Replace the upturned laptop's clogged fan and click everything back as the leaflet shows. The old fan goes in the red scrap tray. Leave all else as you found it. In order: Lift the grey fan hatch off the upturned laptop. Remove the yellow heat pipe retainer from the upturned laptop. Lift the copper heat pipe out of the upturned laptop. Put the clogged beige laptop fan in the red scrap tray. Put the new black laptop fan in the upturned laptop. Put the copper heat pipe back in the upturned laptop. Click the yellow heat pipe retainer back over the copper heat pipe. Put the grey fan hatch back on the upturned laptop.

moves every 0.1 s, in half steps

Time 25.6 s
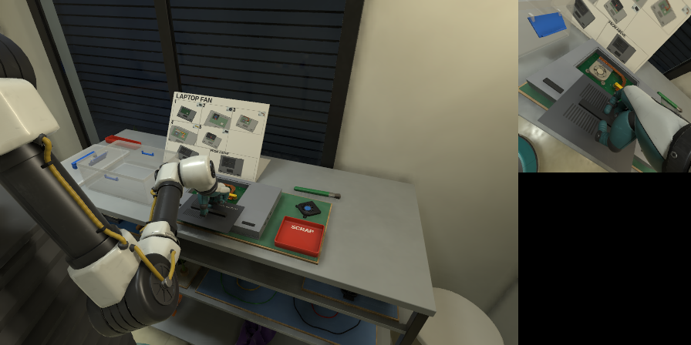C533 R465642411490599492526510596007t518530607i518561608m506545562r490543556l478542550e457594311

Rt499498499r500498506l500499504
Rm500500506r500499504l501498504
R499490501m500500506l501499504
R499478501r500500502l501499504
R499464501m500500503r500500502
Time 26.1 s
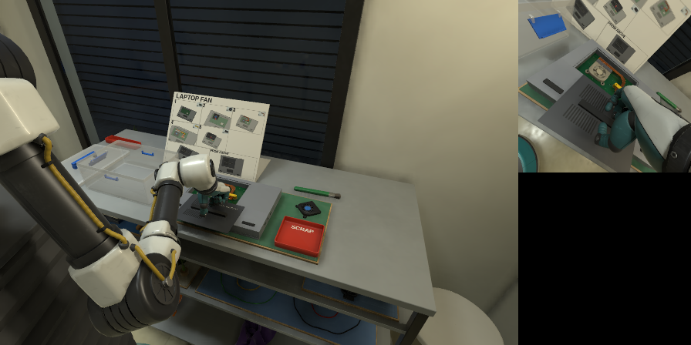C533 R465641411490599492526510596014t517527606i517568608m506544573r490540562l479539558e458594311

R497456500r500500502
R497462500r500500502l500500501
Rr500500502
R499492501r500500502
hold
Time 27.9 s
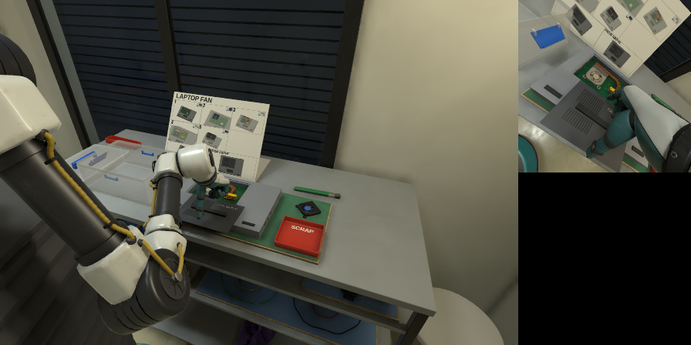C533 R465634411490599492526510596072t515488623i515606624m506544574r490540566l479539559e461592311

R513498521503502497500t500517502i500488502
R531496543505506494500t500515501i500488501
R549496568505508491500t500510500i500489500
R561498584507510490500t500509500i500489500
R562498588508510488500t500512500i500489500
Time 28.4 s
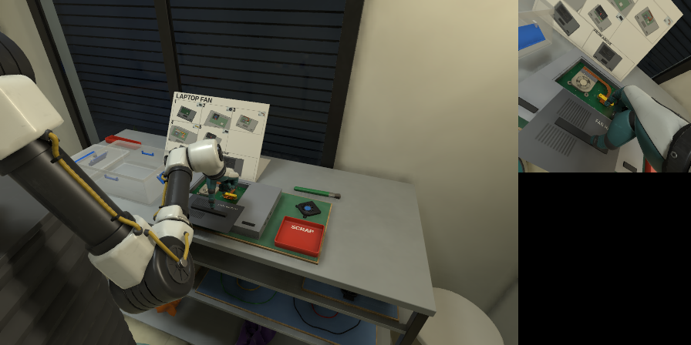C533 R473634421494600496530506595043t515507625i515586626m506544574r490540566l479539559e461594321

R556502577508508488500t500511500i500489500
R540512554505506491500t500509500i500489500
R524522530503504494500t500508500i500488500
R508518512t500509500i500489500
Rt500509500i500494500
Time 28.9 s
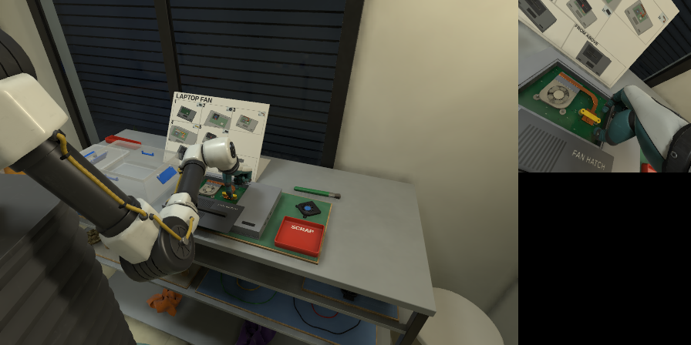C533 R482638433499600499535501594021t515521625i515570626m506544574r490540566l479539559e458595332

Rt500505499i500496499
R499496499501500499500i500496499
Rt500502500i500499500
hold
Rt500501500
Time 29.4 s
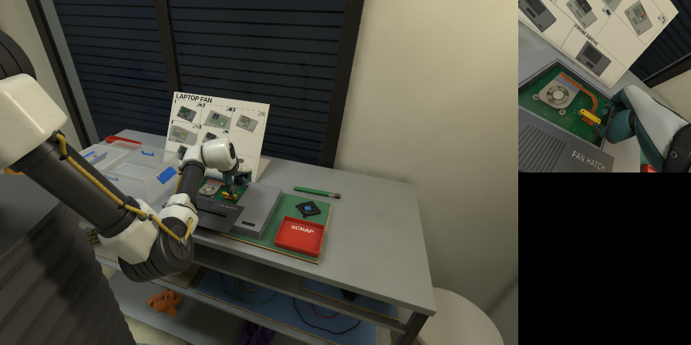C533 R482638434500600500535500594011t515528625i516565625m506544574r490540566l479539559e458595332

hold
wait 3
R499510499
R499522499
R497528500
R497520500
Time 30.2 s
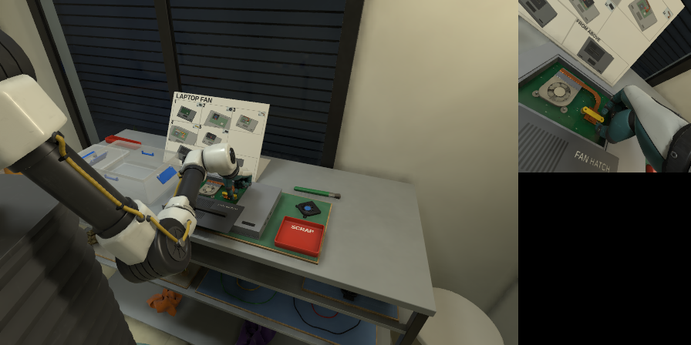C533 R482641433500600500535500594011t515529624i516565626m506544574r490540566l479539559e457595332

R497510500
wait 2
Ri499500500
hold
Rt500505500i500499500
hold
Rt500503499i501495499
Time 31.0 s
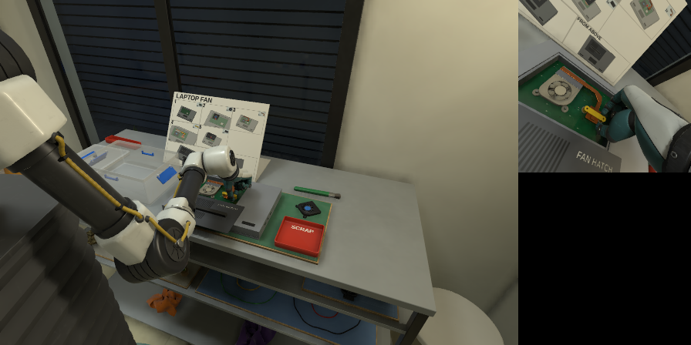C533 R482643433500600500535500594009t515531624i515565626m506544574r490540566l479539559e456596332

Rt501508497i501488496m500500498r500500498l500501498
Rt502511497i502485496m500500497r500500497l501500497
Rt502511497i502487496m500500497l501501497
Rt501507498i501492498m500500497r500500497l501501497
Rt501508497i502491497m500500497r500500497
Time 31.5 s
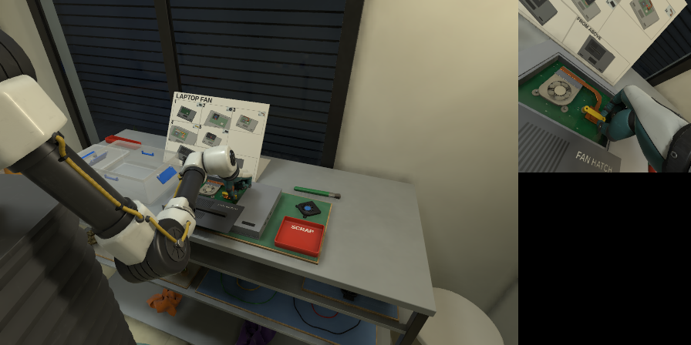C533 R483643433500600500535500594000t515536623i516557624m506544571r490540563l479540556e456596332

R497496500t501511496i502488496m500500497l500500498
R497492500t500507498i501492497m500500497r500500497l500500498
R497488500t501509497i502490496m500500497l500500498
R497486500t501512496i502487495m500500497r500501497l500501498
R497486500t502515495i503484494m500500497l500501498
